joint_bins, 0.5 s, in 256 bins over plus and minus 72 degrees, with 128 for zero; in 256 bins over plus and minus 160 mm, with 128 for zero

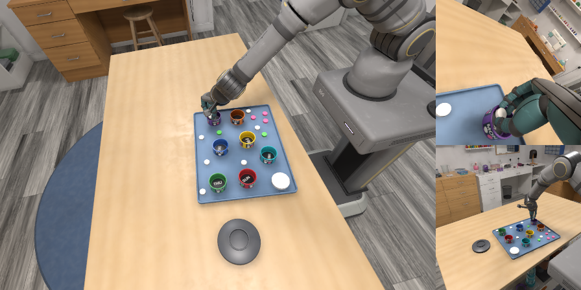R joints -7 47 -12 96 131 -34 -70, 532 -98 52, 0 0 -100, 37 -93 0, 13, tips 13 25 104, 20 52 105, 5 51 104. Torso joints 551. Base. Camera 597 437 606, -8 -58 -81, -97 23 -6

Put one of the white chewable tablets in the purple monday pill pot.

126 125 126 134 126 130 131 57 128 125 128 128 131 128 128 130 128 128 128 128 128
